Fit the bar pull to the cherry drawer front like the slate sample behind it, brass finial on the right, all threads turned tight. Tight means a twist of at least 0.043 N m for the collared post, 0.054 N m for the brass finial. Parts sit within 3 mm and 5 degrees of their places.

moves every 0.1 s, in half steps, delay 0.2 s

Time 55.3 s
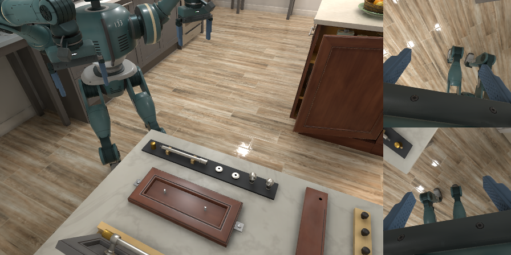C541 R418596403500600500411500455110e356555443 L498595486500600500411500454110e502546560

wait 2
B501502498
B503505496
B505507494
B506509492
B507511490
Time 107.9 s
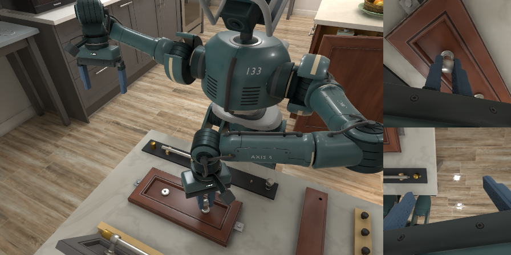C541 R431600408497599486403500524110e414577482 L503647340501600499404500474016e578586331

L500500502500620500500e504504499
L500500502500618500500
L500500502500616500500
L502500500502620500500e500510498
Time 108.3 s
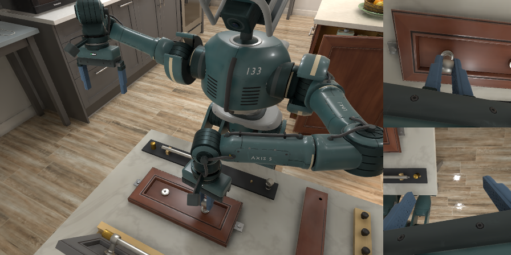C541 R431600408497599486403500524110e414577482 L503647340500600499423501564016e578588331

L502500500502618500500
L502500500500618500500
L502500500500618500500e500502500
L502500500500618500500
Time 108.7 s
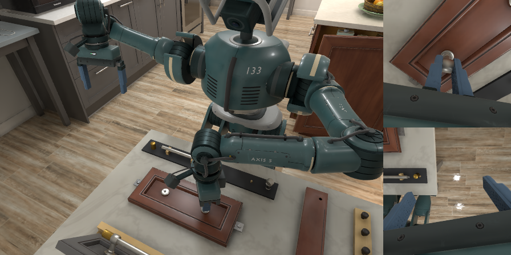C541 R431600408497599486403500524110e414576482 L503647340500600499487501599016e578590330

L502500500500618500500
L502500500500618500500
L502500500500620500500e502502500
L502500500500618500500
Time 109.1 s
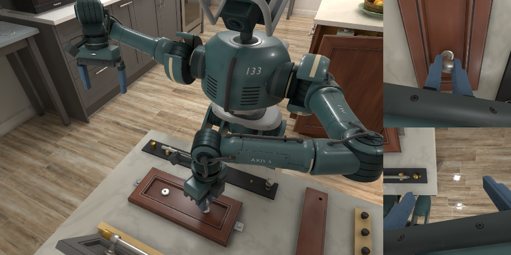C541 R431600408497599486403500524110e414577482 L503647340500600499574500567016e578591330

L502500500500620500500
L502500500500618500500
L502500500500610500513e502500500
L500500500500572500500
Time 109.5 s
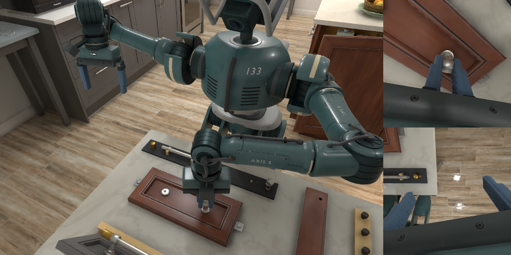C541 R431600408497599486403500524110e414577482 L503647340500600499600500498016e578593330

L500500500500530500500
hold
hold
L500500500500500500500
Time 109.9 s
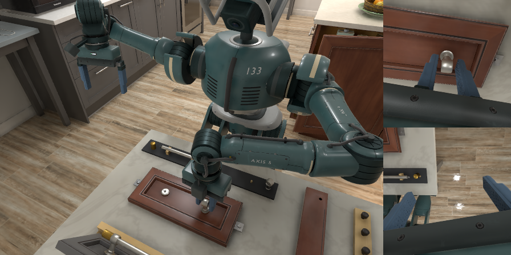C541 R431600408497599486403500524110e414577482 L503647340500600499585499447029e578593330

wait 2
L500500500500456500500
L500500500500410500500
L500500500500390500500
L500500500500390500500e500494500
L500500500500392500500
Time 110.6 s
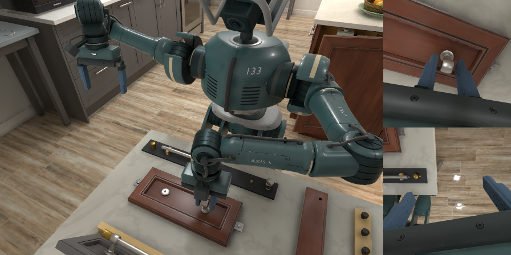C541 R431600408497599486403500524110e414577482 L503647340500600499597500475029e578593330

L500500500500392500500e500488502
L502502500500392500500
L500498500500392500500
L500498500500392500500
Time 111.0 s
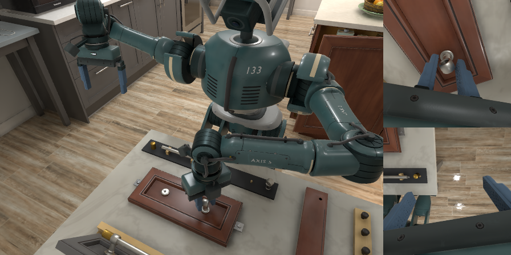C541 R431600408497599486403500524110e414577482 L503647340500600499591500542029e578592330

L500500500500392500500e498492500
L500502500500390500500
L500500500500392500500
L500500500502392500500e500490502
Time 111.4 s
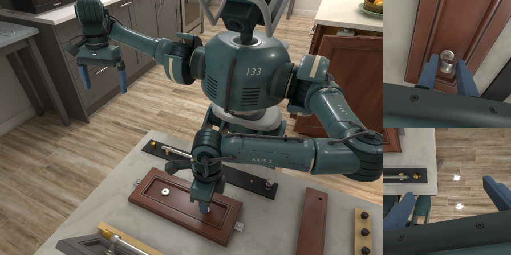C541 R431600408497599486403500524110e414577482 L503647340500600499524501597029e578591330

L500500500500394500500
L500500500500392500500
L498500502500398500480
L500500500500434500500
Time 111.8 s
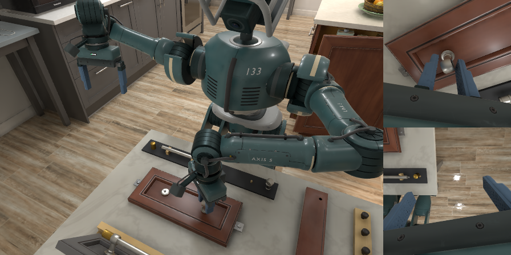C541 R431600408497599486403500524110e414577482 L503647339500600499449501586029e578589331

L500500500500482500500
L500500500500544500500e500498500
L500500500500594500500
L500500500500618500500
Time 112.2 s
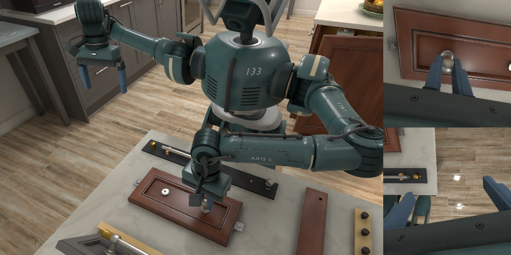C541 R431600408497599486403500524110e414577482 L503647340500600499415501553016e578589331

L500500500500620500500e504504499
L500500500500620500500
L500500500500622500500
L500500500500622500500
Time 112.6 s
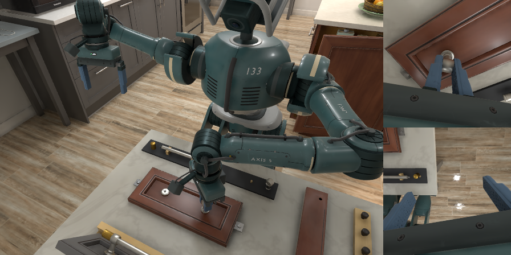C541 R431600408497599486403500524110e414577482 L503647340500600499475501597016e578590331

L500500500500620500500e502502500
L500500500500620500500
L500500500500620500500
L500500500500620500500
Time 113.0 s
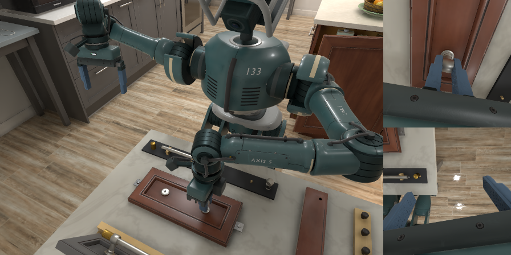C541 R431600408497599486403500524110e414577482 L503647339500600499558501581016e578591330

L500500500500622500500e500500500
L500500500500624500500
L500500500500614500500
L500500500500572500500
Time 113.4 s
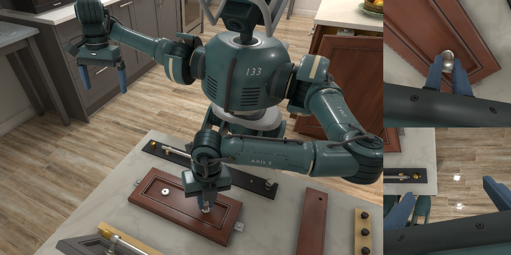C541 R431600408497599486403500524110e414577482 L503647339500600499598500519016e578592330

L502500500500528500500
hold
L502500500500502500500
hold
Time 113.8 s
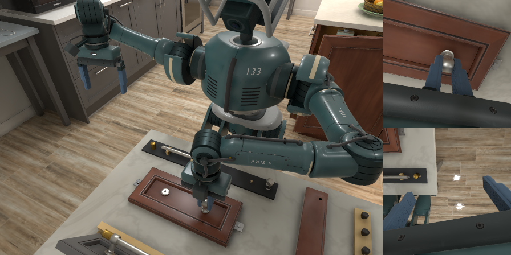C541 R431600408497599486403500524110e414577482 L503647339500600499590500456016e578593330

L502500500500500500514
hold
hold
hold
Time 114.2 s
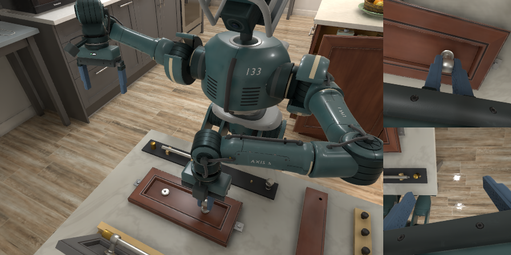C541 R431600408497599486403500524110e414577482 L503647339500600499590499456021e578593330

L498498500
L500488500
L502476502
L513466506500490500500
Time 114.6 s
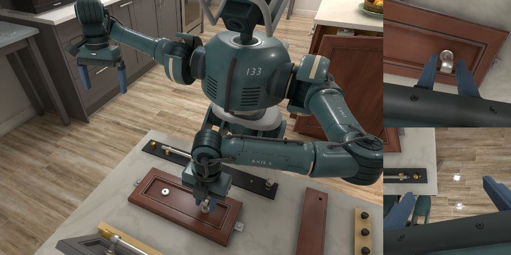C541 R431600408497599486403500524110e414577482 L503647339500600499590500456030e578593330

L533462513500476500500
L567468525500450500500e561476500
L597482536500426500500e592478503
L617492543502412498500
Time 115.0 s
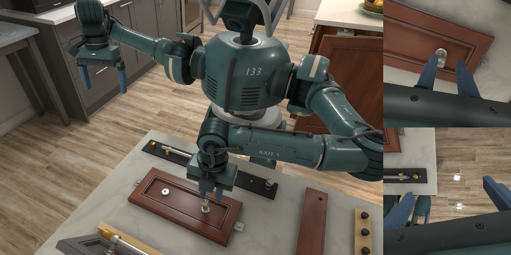C541 R431600408497599486403500524110e414577482 L508640341500600499594500467030e581591330

L619500547502410498500
L619504547502408500500
L619510547500410500500
L598510538502426498500
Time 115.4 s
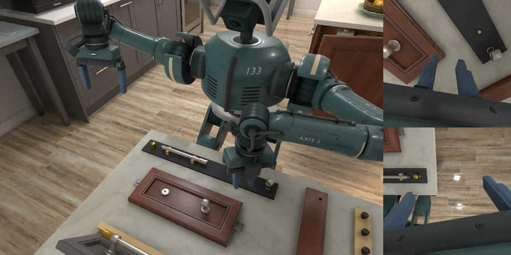C541 R431600408497599486403500524110e414577482 L532639350500600499596500528030e602588332

L570508529502446498500
L537506514502470498500
hold
hold
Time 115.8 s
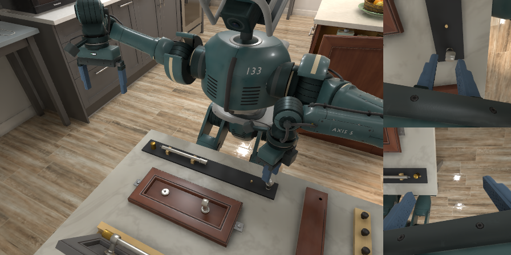C541 R431600408497599486403500524110e414577482 L550640357500600499572501569030e622590339

L500500500500500500500
hold
hold
L500514500500504500500
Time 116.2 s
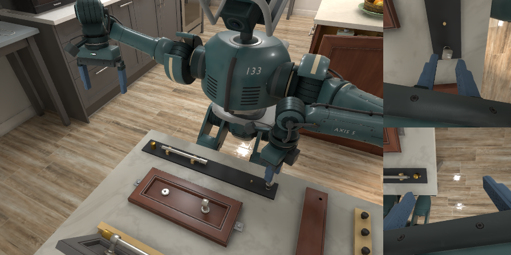C541 R431600408497599486403500524110e414577482 L551641358500600499571500571030e624590340

L500530500500506500500e502506500
L500538500500506500500
L500536500
L500532502
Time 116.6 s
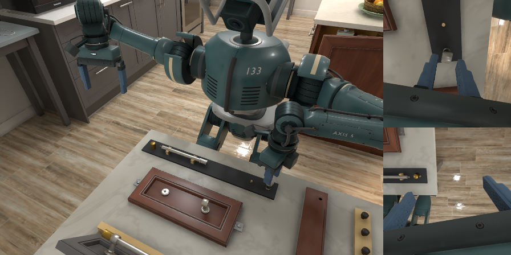C541 R431600408497599486403500524110e414577482 L551645357500600499572500569030e624591340

L502522500
L500512500
hold
L500500500
